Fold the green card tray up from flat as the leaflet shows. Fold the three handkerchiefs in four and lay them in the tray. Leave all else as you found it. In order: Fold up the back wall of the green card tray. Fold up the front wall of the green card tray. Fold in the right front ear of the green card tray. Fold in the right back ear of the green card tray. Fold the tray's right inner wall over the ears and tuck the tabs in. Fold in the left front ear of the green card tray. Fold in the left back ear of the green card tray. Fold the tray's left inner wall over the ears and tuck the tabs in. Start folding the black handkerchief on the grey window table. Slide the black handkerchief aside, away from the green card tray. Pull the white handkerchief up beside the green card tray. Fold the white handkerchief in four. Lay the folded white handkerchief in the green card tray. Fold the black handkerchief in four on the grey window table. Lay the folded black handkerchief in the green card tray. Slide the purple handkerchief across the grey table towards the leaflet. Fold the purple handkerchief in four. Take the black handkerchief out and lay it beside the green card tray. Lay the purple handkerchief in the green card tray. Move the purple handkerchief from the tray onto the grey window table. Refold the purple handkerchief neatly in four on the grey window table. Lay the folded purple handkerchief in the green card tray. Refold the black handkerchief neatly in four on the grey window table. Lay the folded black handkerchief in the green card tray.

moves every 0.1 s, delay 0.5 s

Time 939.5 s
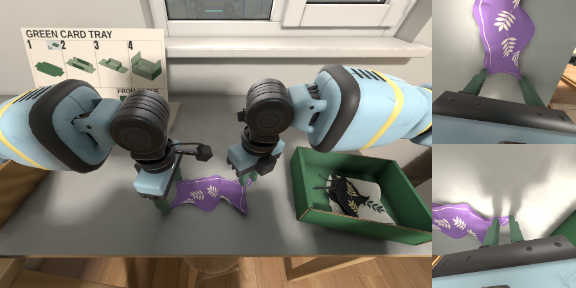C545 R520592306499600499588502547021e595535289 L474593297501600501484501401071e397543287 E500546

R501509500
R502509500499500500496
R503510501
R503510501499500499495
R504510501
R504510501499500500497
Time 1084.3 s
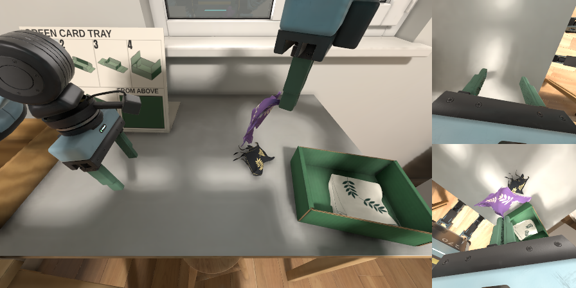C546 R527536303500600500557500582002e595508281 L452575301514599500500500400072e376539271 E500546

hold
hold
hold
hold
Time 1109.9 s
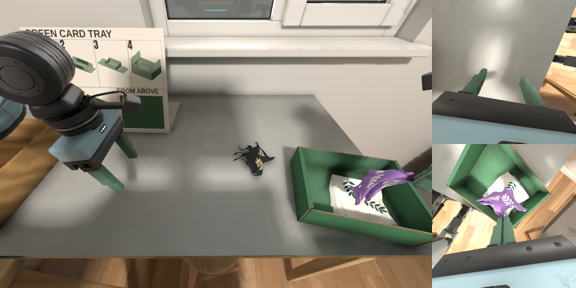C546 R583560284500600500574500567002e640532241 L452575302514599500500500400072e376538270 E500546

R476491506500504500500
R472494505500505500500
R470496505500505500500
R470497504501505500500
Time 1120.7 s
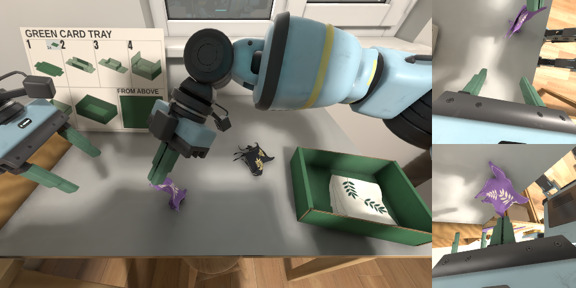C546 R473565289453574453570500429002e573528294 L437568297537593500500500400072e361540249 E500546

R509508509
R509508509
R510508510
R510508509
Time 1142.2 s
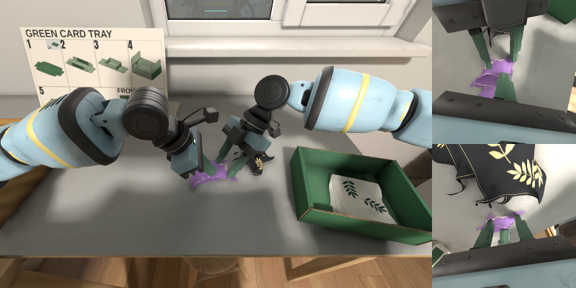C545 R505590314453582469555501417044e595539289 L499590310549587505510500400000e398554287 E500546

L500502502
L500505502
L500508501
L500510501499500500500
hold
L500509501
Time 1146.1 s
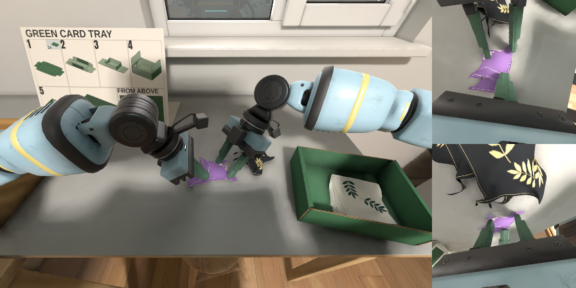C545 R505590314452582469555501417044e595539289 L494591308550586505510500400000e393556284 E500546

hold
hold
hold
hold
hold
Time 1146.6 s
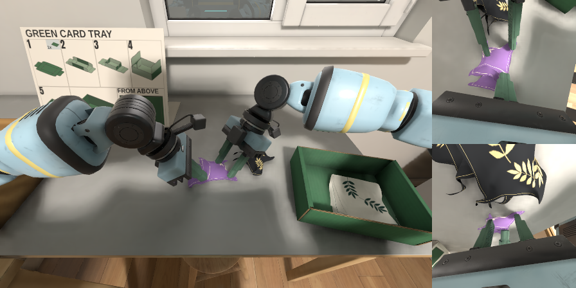C545 R505590314452582469556501417044e595539289 L493591307550586505510500400000e392556283 E500546

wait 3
L499500501
L499496502499499501520
L500493509499494501500
L502492516498489502537
L504495518498488503500
L505499518498489504516
L505503514499492504500
L505506509499495503500
L503507504499497501500
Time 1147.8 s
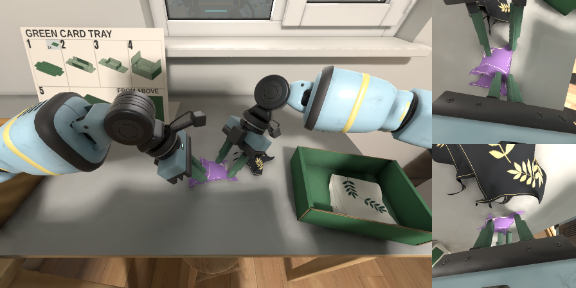C545 R505590314453582469556501417044e595539289 L493590308549587505511499401013e393554284 E500546

L500507502
L499507501
L500506501
hold
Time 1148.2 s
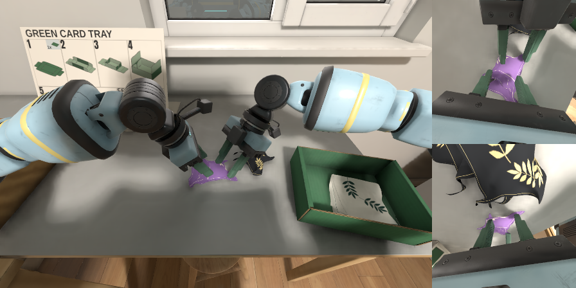C545 R505590314453582469555501417044e595539289 L495588315544589510528497404050e398552287 E500546

hold
L500502502
L500505502
L500508501
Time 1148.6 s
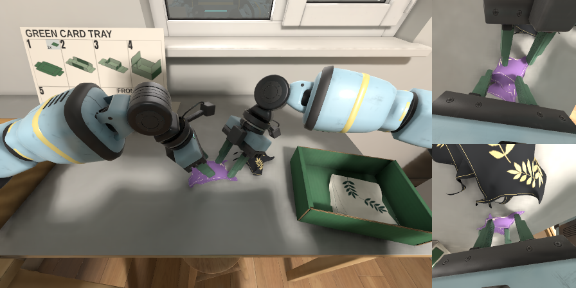C545 R505590314453582469555501417044e595539289 L496590316542590511532497405050e399553288 E500546

L500511501
L500513501499500501500
L500515501
L500516501
hold
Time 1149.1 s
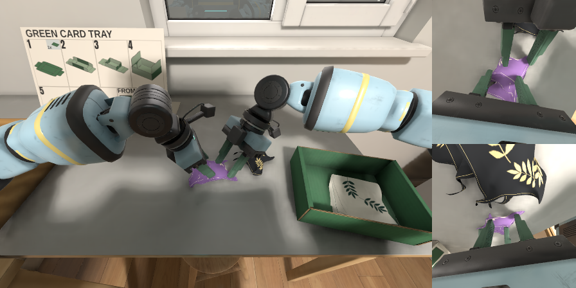C545 R505590314453582469555501417044e595539289 L496591316542590512532498405050e399553288 E500546

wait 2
L499517501498500501503
L497517500498501501503
L496517500497501502505
L494517499497502503500
L492517499497502503504
L491517499497502504500
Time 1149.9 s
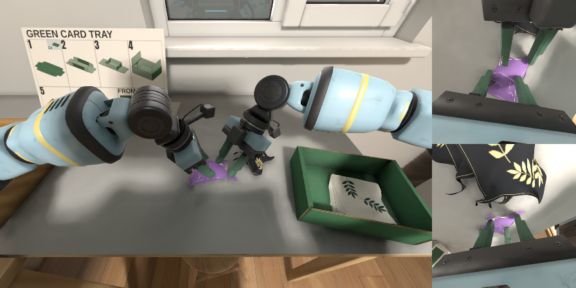C545 R505590314453582469555501417044e595539290 L496591316543589513531499405050e399554288 E500546

L490517499497502504504
L489518498
L490518498497501504500
L490518498
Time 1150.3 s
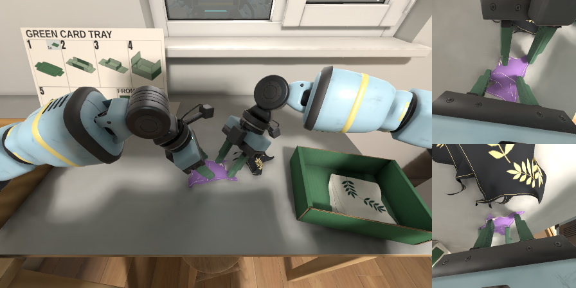C545 R505590314452582469555501417044e595539290 L495591316543589512529499404055e398554287 E500546

L491518498497501505500
hold
hold
L492518499
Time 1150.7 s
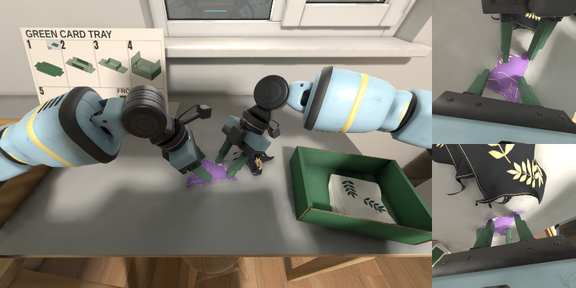C545 R504590314452582469555501417044e594539290 L493591316543589511527499404062e397554286 E500546

R501515500 L490518499495501505500
R501516500500500498503 L489519499494501506504
R501516500500502498500 L490519499
R501517500500504498506 L492519500495500505505
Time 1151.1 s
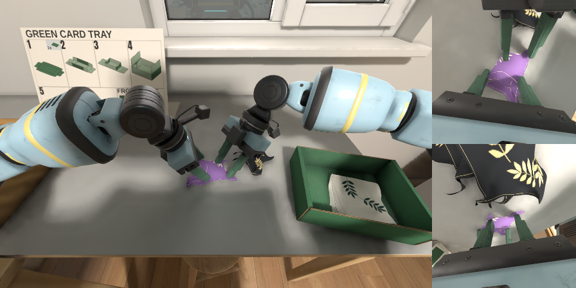C545 R504590314452582469555501417044e594539290 L493591315543590511526499404062e396554286 E500546

R502517500501506498500 L492519499495501505500
R503517500501507497506 L491519499495501504505
R503518499500507497500 L490519499495501504500
R504518499500506498504 L491519499495501505500
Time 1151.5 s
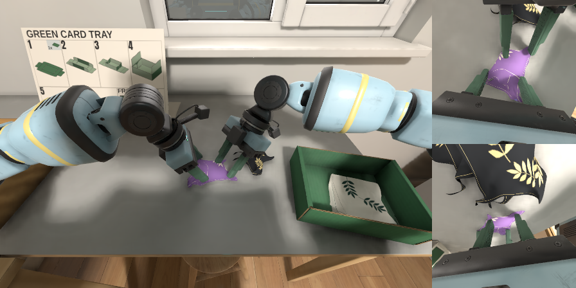C545 R505590314452582469555501416046e595539290 L491592315541591509525499403065e396554287 E500546

R504517499501505498500 L491519499
R503518499501504497500 L492519499495500504500
hold
R503518498 L494519499495500503503
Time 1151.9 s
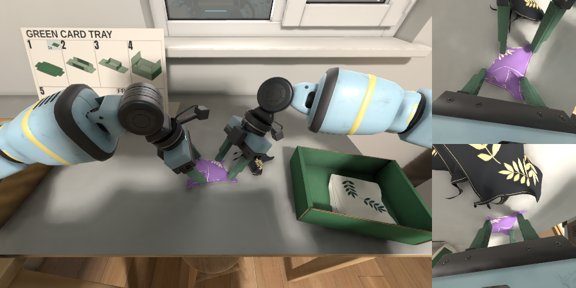C545 R505590315450583474547501412055e597539289 L490592315539592508523499403074e396553286 E500546

L494519499495500503503
hold
hold
hold
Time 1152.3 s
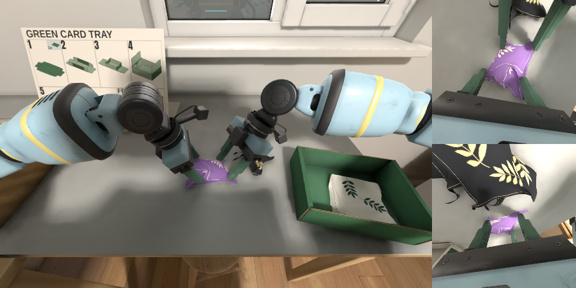C545 R505590315449583478540501409058e599538288 L489592315538592508522499402074e396553286 E500546

hold
R502516498
R502514498
R502511499
R502509499
R502505499
R503502499500500498490
R504498498500503497490
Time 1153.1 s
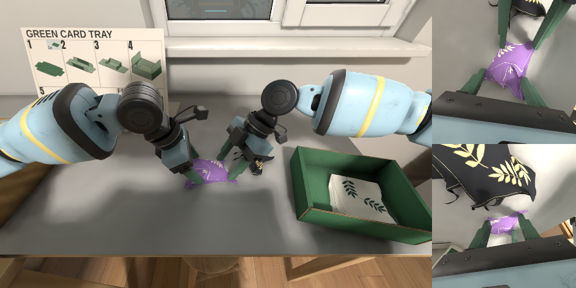C545 R505590315449583478540500408058e599538288 L489592315537592507521499402076e396553286 E500546

R504495497500507496490
R503495494500508496490
R503498492501509496460
R502501491501513495461e507483494
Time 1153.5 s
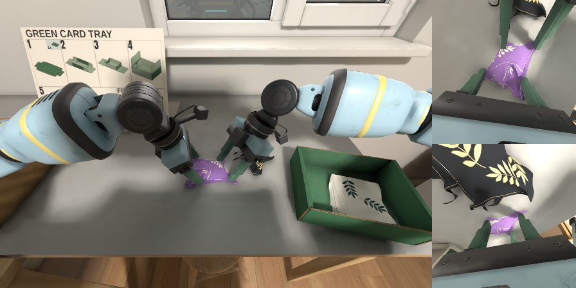C545 R505590314450584478540500408058e599538287 L489592315537593507521499402076e396552286 E500546

R501501492501516496500e506483494
R500502495500511498500e504489496
R500504499e500496499
Re500501500 L495519500495499503497
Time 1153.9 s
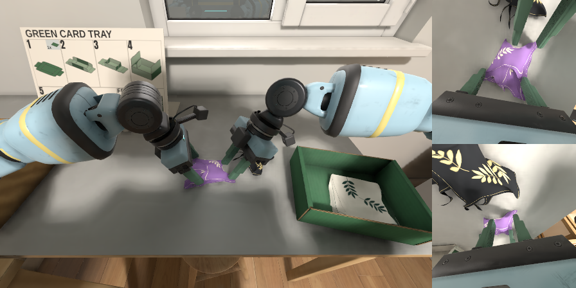C545 R507588311452586483531498405032e601534286 L488592315537593507521499402076e396552286 E500546

hold
R499502502500500499500
R499501502
hold
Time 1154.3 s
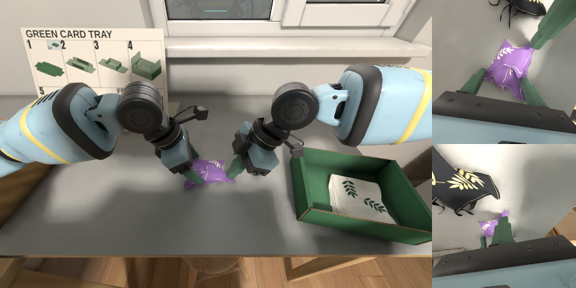C545 R508589307454589492514499401000e603528284 L488592315537593507521499402077e396552286 E500546

hold
L496519498496499502503
hold
R499502502
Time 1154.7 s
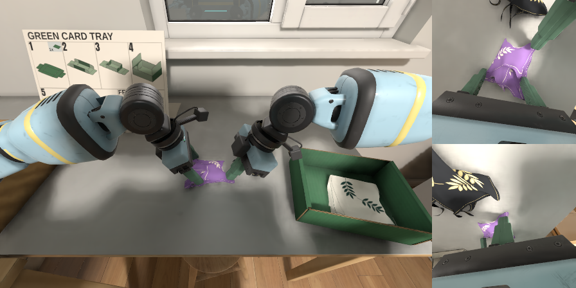C545 R508590308455589492514498401000e603529284 L488593315536593507521499402074e396553286 E500546

R499502503
hold
hold
hold
R495498502
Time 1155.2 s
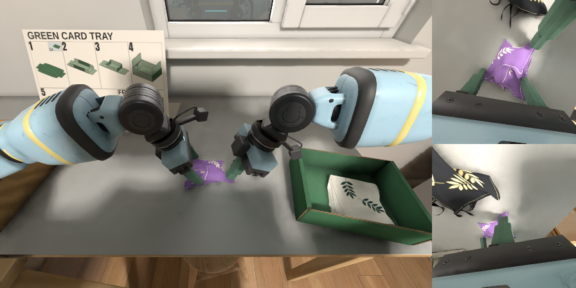C545 R508590308455589492514498401000e603529284 L488593315537593507521499402076e396553286 E500546

R492496503
R493499503
R496504502
R498507501
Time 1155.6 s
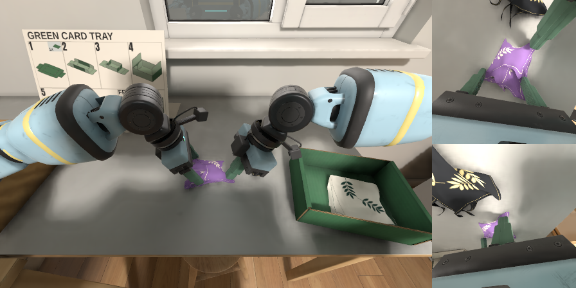C545 R508590308455589492514498401000e603529284 L488593315536593507521499402076e396553286 E500546

R499506501
R499504501
hold
hold
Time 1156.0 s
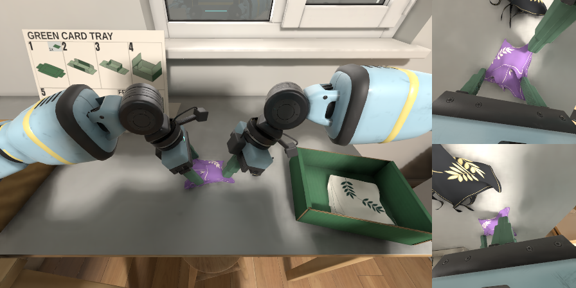C545 R505589309455589492514498401000e601529285 L488593315537593507521499402076e396553286 E500546

hold
hold
hold
R500502502
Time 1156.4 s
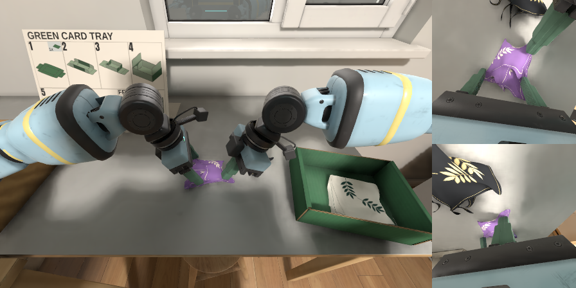C545 R505591309455589492514499401000e601530286 L488593315536593507521499402076e396553286 E500546

hold
R500502501
R499502501
R499503501
R498503502
R496502502
R495502501
R494502501
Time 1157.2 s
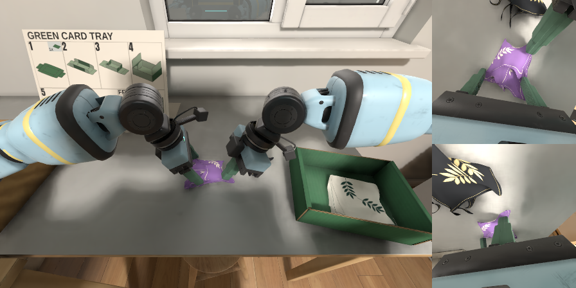C545 R505592309455589492514499401000e601530286 L488593315536593507521499402076e396553286 E500546

R494502501
R494502502
R495502502
hold
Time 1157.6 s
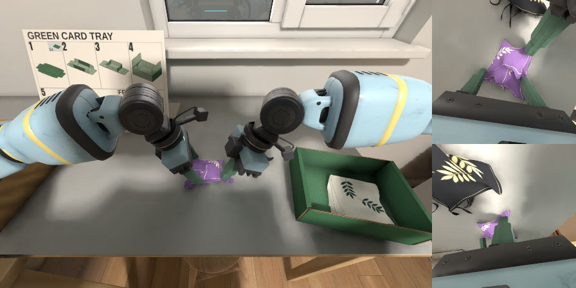C545 R504592309455589492514498401000e600530286 L488593315536593507521499402076e396553286 E500546

hold
hold
hold
R501502502
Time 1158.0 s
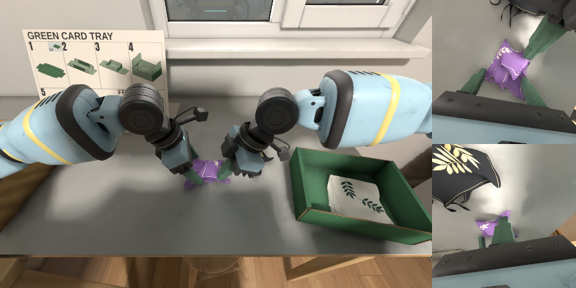C545 R502592309455589492514498401000e598530287 L488593315536593507521499402076e396553286 E500546

R502503501
R504503501
R506503501
R507503501
R507503501
R507503501
R505503501
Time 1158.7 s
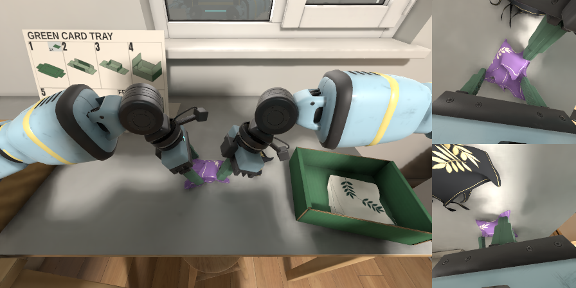C545 R502592309455589492514499401000e598530287 L488593315537593507521499402076e396553286 E500546

hold
R501503502
hold
hold
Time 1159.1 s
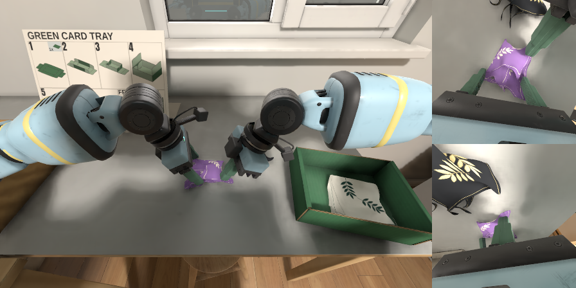C545 R504592308455589492514499401000e600531286 L488593315537593507521499402076e396553286 E500546

hold
R501501502
R501498502
R500495502
R499492502500499500516
R499494505499492501500
R499497509499486502535
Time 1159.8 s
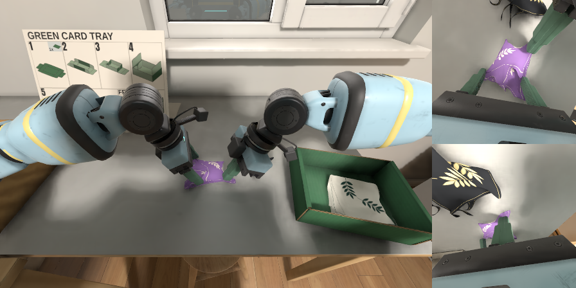C545 R506592308455589492514499401000e602531285 L488593315537593507521499402076e396553286 E500546

R498499510499484503500
R497501509498483504516
R496503507498484503500
R496505505499486502500
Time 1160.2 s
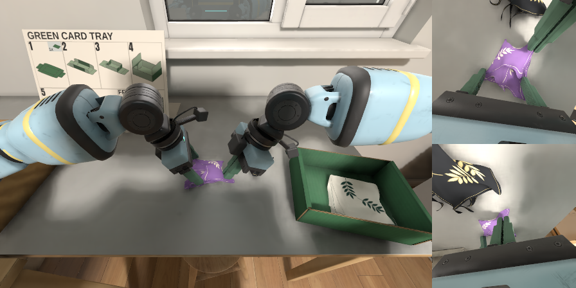C545 R506589309455589491516499401009e602530285 L488593315536593507521499402076e396553286 E500546

R497506503499492501500
R499507502
R499507502500500500500
R499506501
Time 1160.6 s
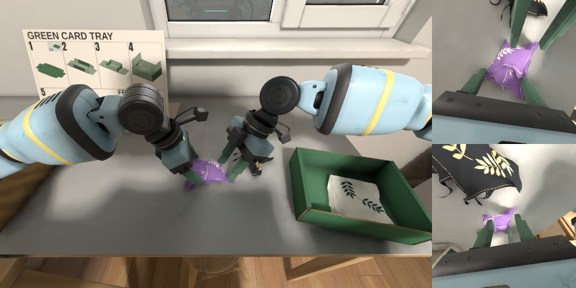C545 R506589312454586478540498408046e599535287 L488593315536593507521499402076e396553286 E500546

R500504501
hold
hold
hold
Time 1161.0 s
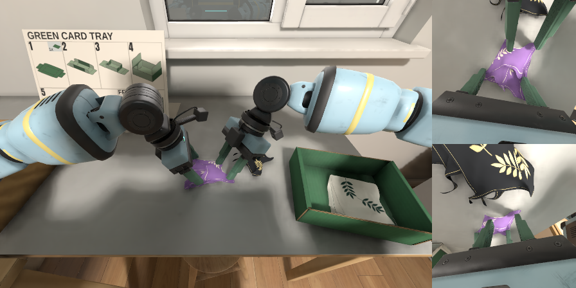C545 R505591313455585473549498413046e595538289 L488593315536593507521499402076e396553286 E500546

R499503501
R499506501
R500509501
R500512501
R500514501
R500516501
R500517501 L497519499
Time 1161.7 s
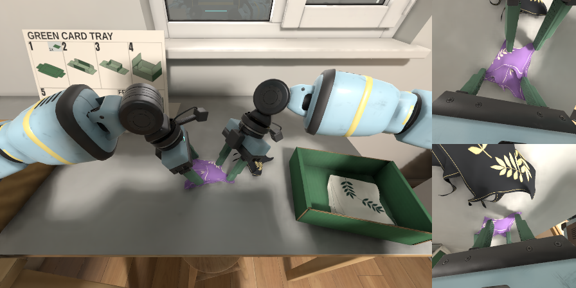C545 R505591313455585474548499413046e596539289 L488593315536593507521499402076e396553286 E500546

hold
R500518501
hold
hold
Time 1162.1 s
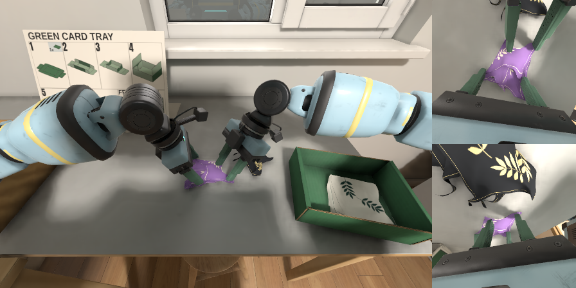C545 R505592313454585474548500413046e596540289 L488593316536593507521499402076e396553286 E500546

L498519499495498502497
L499518499
L500518499496498502500
L500517498496497502497
hold
L500516499496498501500
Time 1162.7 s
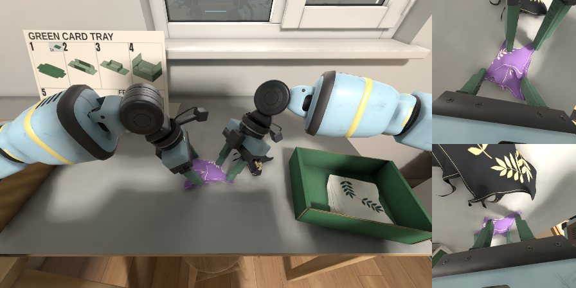C545 R505592313454585474548500413046e596540289 L488593316536593507521499402075e396553287 E500546

L500515499
L500514499
hold
L500513499
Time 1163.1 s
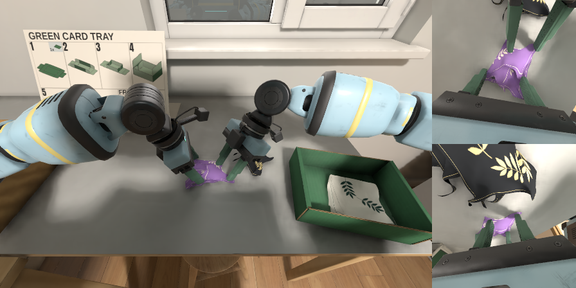C545 R505592313454585474548500413046e596540289 L488593316535593508524499403071e396553287 E500546

L500511499
L500510499
L500507499
L500503499
L500496500
L501490501
L501491501
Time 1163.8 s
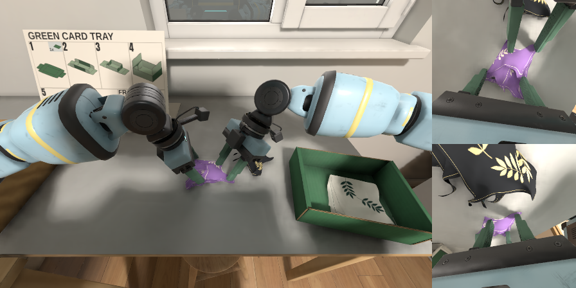C545 R505592313454585474549500413046e596540289 L489593315535593508525499403071e397553287 E500546

hold
hold
hold
hold
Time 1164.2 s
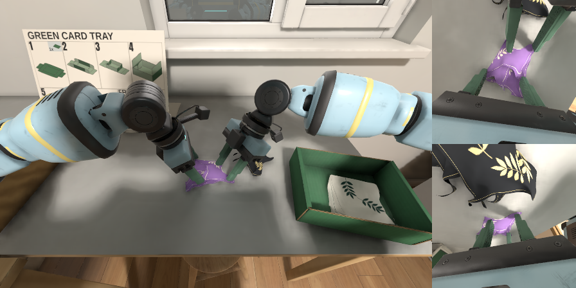C545 R505592313454585474549499413046e596540289 L489591315534594506525497403071e397552287 E500546

hold
L499502503
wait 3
L502501500500500500494
L503500498502500501480
